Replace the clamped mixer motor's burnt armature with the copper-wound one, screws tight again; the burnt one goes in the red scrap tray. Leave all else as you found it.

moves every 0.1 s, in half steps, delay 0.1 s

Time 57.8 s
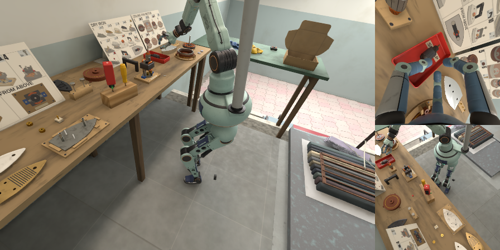C541 R457614618433571521494466594026t500479647i518511646m482510647e519515539

R455426441481496459500
R448438432483498454500
R441456422484498448500
R437476420485498447500
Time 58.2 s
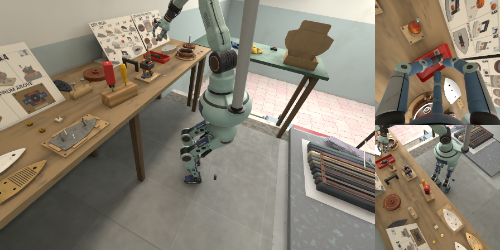C541 R447597603459591509483483597026t500479647i518511646m482510647e513511527

R438504428489500449500
R444524437491500452500
R462532459493500466500
R481530479496500481500
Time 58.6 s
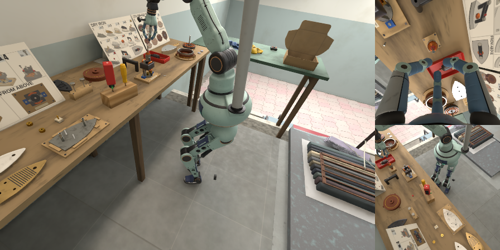C541 R435599588494600501479497598026t500479647i518511646m482510647e499521528

R494516492497500492500
R498506497
hold
hold
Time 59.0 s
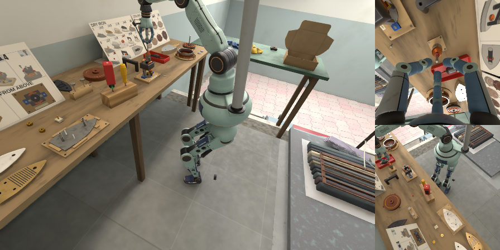C541 R434602587500600500479500598026t500479647i518511646m482510647e497523529

R501508502
R503516501
R503526501
R503534501500498500500
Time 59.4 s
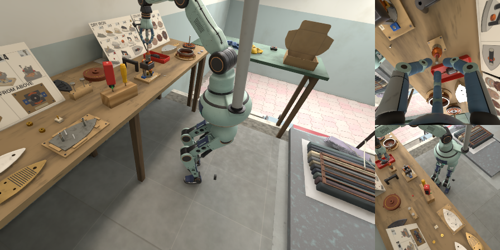C541 R434603587500600500479500598026t500479647i518511646m482510647e497523529

R500538500
R500536500
R500526500
R500520500
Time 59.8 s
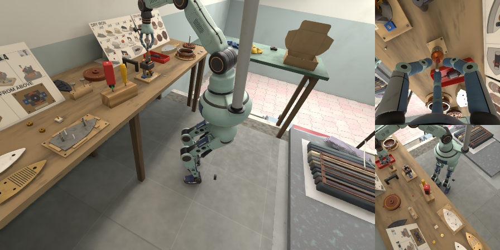C541 R435612587500600500478500598026t500479647i518511646m482510647e496525530

hold
hold
R500500500t500505500i496498500m505497500
hold
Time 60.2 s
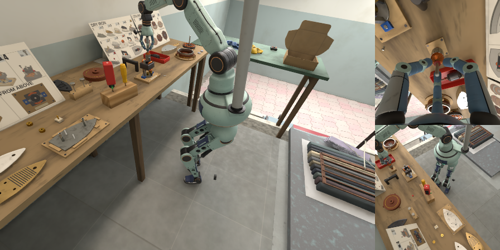C541 R435614587500600500478500598026t500479647i518511646m482510647e495525530

Rt500505500i496498500m505497500
Rt500505500i496498500m505497500
Rt500505500i496498500m505497500
Rt500505500i496497500m505497500
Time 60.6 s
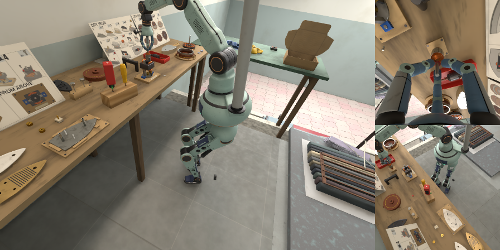C541 R435614587500600500478500598013t500486647i514508647m488507647e495525530

Rt500505500i496497500m505497499
Rt500505500i496497500m506497499
Ri495497500m503498500
Rt500504498i495497497m505497497
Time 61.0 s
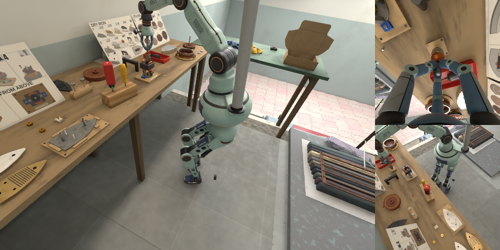C541 R435614587500600500478500598005t500490647i511506647m492505647e495525530

Rt500507495i490494493m510494493
Rt500511493i486492490m515491489
hold
Rm513493492
Rm513493492
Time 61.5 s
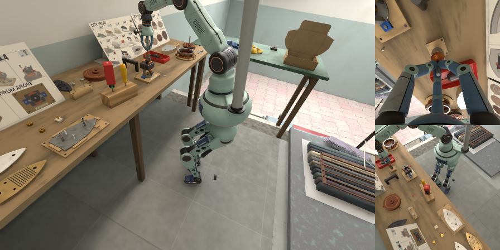C541 R435614587500600500478500598002t500491646i510505646m493504646e495525530

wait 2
R500486500
R500472500
R500460500
R502450499
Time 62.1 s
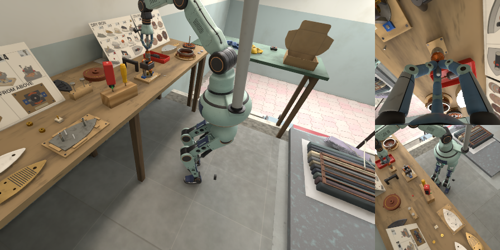C541 R435610587500600500478500598002t500491646i510505646m493504646e496525530

R502434499
R503424493
R504422468500504500500
R509428440500506500500
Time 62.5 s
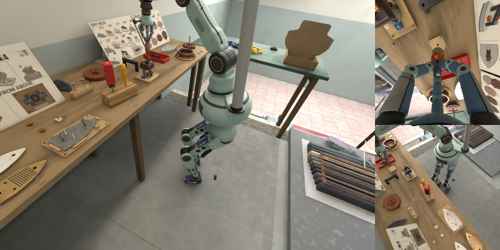C541 R435594584500600500479500598002t500491646i510505646m493504646e499519526

R513432420500506500500
R517438413499506498500
R517446408499506498500
R515454407499506498500
